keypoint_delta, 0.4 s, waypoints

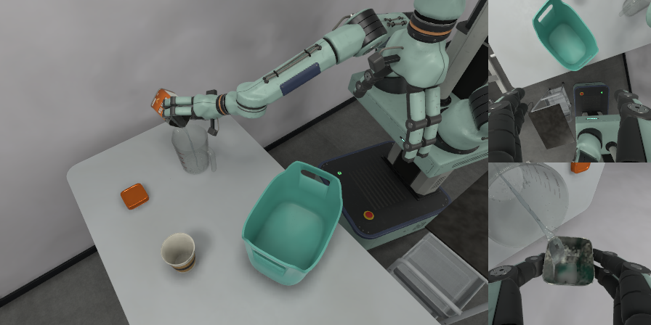R -226 666 722, -84 44 31, -54 -71 -45, 67, tips 0 -47 176, 15 43 178, -15 43 178. L 272 428 440, 0 100 0, -34 0 94, 152, tips 0 92 177, 15 -91 178, -15 -91 178. Camera 884, -2 79 61, 100 2 0

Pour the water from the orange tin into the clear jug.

R509512491477461506503483507t500525495i500480496m500480496 L500500500
